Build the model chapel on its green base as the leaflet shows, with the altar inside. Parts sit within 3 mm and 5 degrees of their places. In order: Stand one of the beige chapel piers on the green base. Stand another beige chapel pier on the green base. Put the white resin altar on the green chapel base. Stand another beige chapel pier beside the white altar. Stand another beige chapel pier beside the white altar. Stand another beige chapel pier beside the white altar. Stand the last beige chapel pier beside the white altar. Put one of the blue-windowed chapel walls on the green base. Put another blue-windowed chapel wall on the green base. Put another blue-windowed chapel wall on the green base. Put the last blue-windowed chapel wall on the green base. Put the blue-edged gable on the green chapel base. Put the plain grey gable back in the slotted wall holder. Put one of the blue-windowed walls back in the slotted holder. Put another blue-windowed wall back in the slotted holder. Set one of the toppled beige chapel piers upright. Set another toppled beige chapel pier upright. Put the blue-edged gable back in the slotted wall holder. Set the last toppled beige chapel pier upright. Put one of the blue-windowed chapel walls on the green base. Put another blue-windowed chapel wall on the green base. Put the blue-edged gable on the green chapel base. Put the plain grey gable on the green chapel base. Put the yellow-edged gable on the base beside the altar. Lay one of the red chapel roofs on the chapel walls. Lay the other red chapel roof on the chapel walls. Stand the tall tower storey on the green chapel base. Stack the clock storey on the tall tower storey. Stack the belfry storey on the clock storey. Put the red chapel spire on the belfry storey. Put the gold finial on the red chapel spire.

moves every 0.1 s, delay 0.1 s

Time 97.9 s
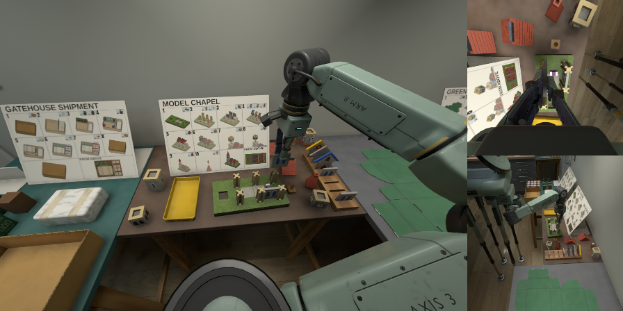C543 R537584340501600500513500401006e579544263 E495543

R485511500
R492510500
R498508500
R500506500
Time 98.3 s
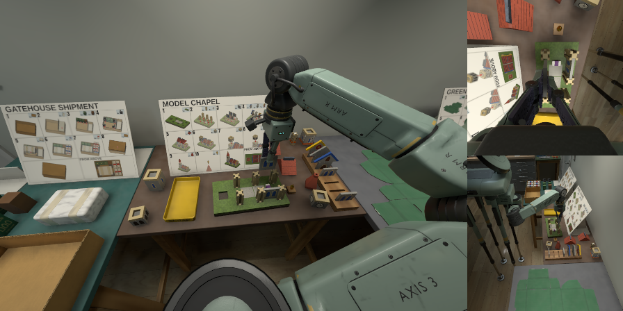C543 R529587340500600500513500401006e579546267 E495543

R500504500
hold
R500501500
R500501500
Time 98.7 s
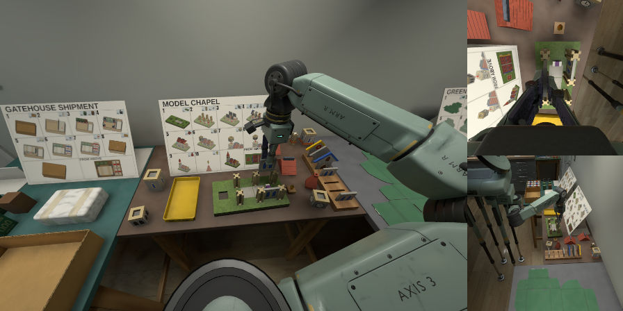C543 R529589340500600500513500401006e579547267 E495543

hold
hold
hold
R500502500
R500503500501499499500
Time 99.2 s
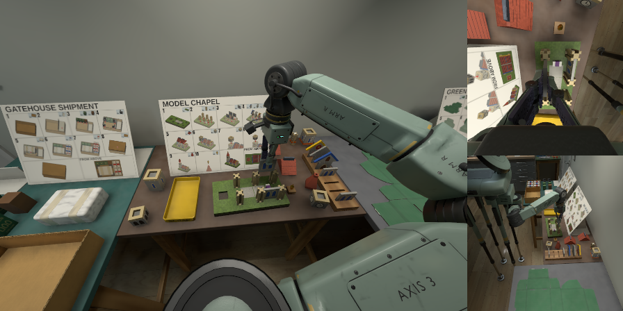C543 R529590340500600500513500401006e580547267 E495543

R500505500
R500505500
R500506500
R500507500
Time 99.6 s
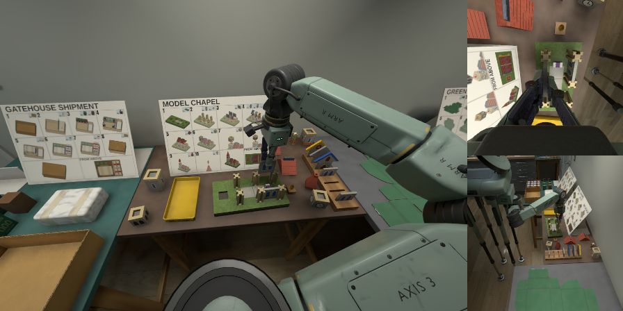C543 R529592340501600501514501401006e580548267 E495543

R500511499
R500516499
R500519500
R500519500
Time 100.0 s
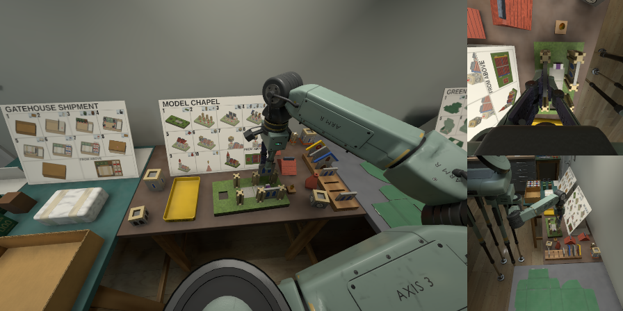C543 R529596340501600501514501401006e581550267 E495543

R500518500
R500516500
R500512500
R500508500
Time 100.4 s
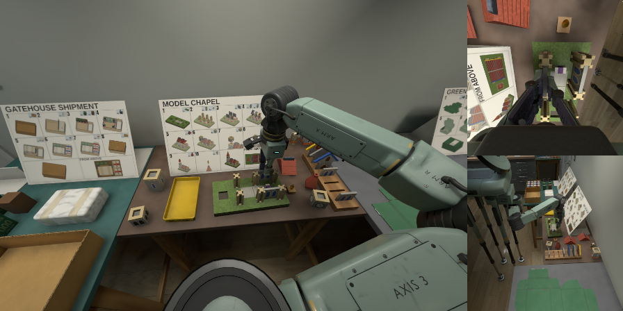C543 R529604340501600501514501401006e582553267 E495543

R500504500
hold
hold
R500500500500500500510
